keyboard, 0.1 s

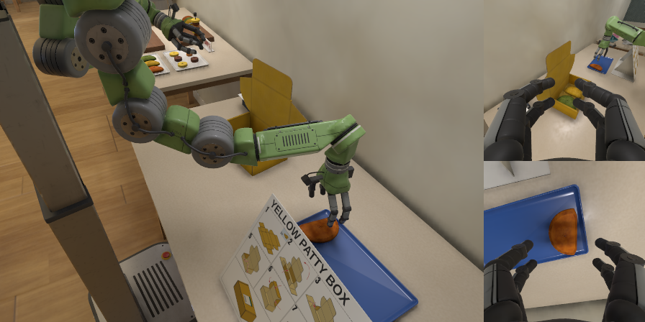R 241 694 621, 1 100 0, -28 0 96, 96, tips 18 -56 147, 18 56 147, -18 56 147, -18 -55 147. L -163 446 1192, 83 38 -42, -45 0 -89, 30, tips 18 23 147, 18 -23 146, -18 -23 147, -18 23 147. Base. Camera 1618, 0 65 76, 100 0 0

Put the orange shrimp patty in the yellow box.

R> f9
